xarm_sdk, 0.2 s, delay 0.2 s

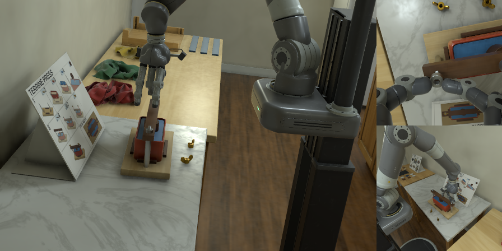R 475 -160 1014, -7 2 -100, 28 96 0, 13, tips 0 -23 158, 30 100 174, 0 14 160, -30 100 174. Base. Camera 500 1676 1654, -7 -92 -38, -99 4 11
arm.set_servo_cartesian([475.5, -159.8, 1014.2, -179.8, -4.0, 163.8])
arm.set_gripper_position(75)
arm.move_thumb(0.0, -22.7, 157.9)
arm.move_index(30.3, 100.2, 173.5)
arm.move_middle(0.0, 13.9, 160.0)
arm.move_ring(-30.3, 100.3, 173.5)
base.move(0.0, 0.0, 0.0)

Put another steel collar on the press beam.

arm.set_servo_cartesian([475.5, -159.8, 994.6, -179.8, -4.0, 163.8])
arm.set_gripper_position(0)
arm.move_thumb(0.0, -18.9, 156.0)
arm.move_index(30.3, 100.3, 173.4)
arm.move_middle(0.0, 8.4, 157.3)
arm.move_ring(-30.3, 100.4, 173.4)
